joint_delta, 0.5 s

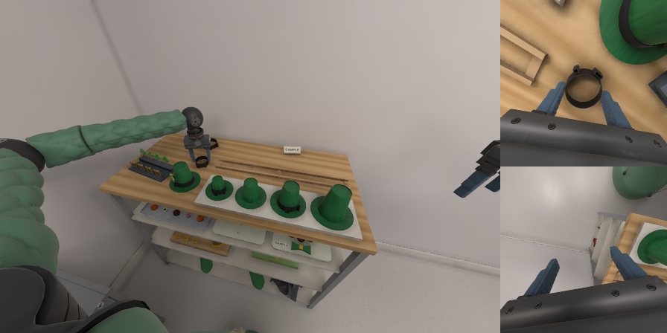R joints 92 83 -76 127 -80 102 -160, 551 -454 216, 0 0 -100, -42 91 0, 89. L joints 78 66 -81 109 84 -89 63, 716 414 29, 0 1 -100, -36 93 1, 62. Torso joints 592. Base. Head 14 39. Camera 142 21 521, 74 19 -64, 25 -97 0

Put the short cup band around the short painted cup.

R499500500500499499500500 L533495510543529467553499 T501 B500500500 E501500
